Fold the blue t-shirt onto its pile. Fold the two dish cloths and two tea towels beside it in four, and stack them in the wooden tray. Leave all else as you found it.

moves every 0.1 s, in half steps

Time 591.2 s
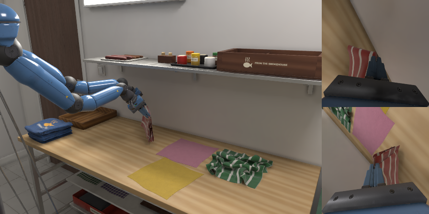C517 R479628619562576519425564486004e395584544 L470628676556573539576436512004e366578618

hold
hold
hold
hold
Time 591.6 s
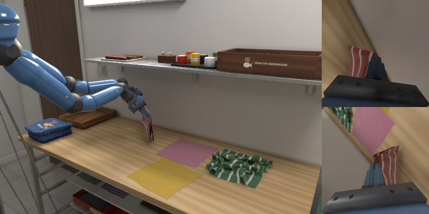C517 R479628619562576519425564486004e395584544 L470628676556573539576436512004e366578618

hold
hold
hold
hold
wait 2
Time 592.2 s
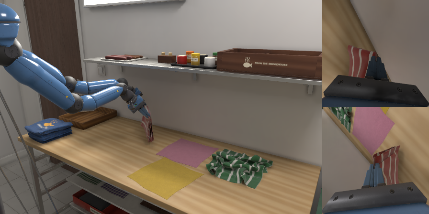C517 R479628619562576519425564486004e395584544 L470628676556573539576436512004e366578618

B499501499
B495504496
B489509493
B484514489
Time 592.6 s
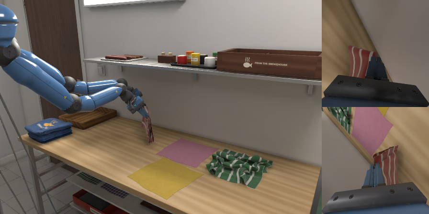C517 R478629617562577519424564488004e392584543 L469629674556573538576436510004e364577618

B479519485
B474523481
B470527479
B467530476
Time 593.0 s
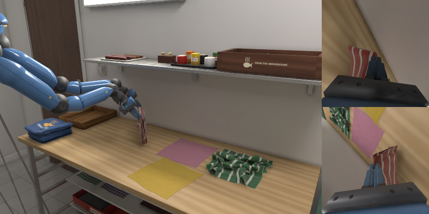C517 R468628612563576515424564491004e378584542 L462628669559573535576436507004e354577618

B465532474
B462534472
B461536471
B460537470
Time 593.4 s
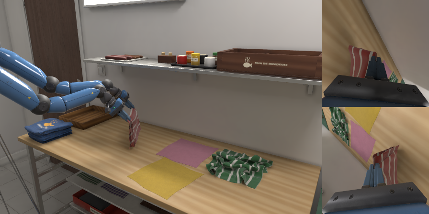C517 R450628602564576509423564499004e357584542 L450628660562573529577436499004e339577620

B460537470
B460536471
L500500500 B461535472
B463534473
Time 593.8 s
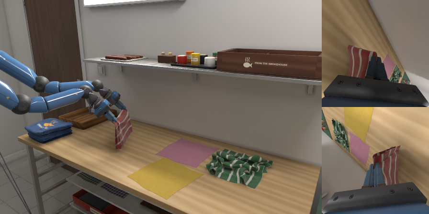C517 R432628596565576503424564506004e334584544 L438628653564573523576436492004e324578623

B466531474
B469528477
B473524480
B477521483
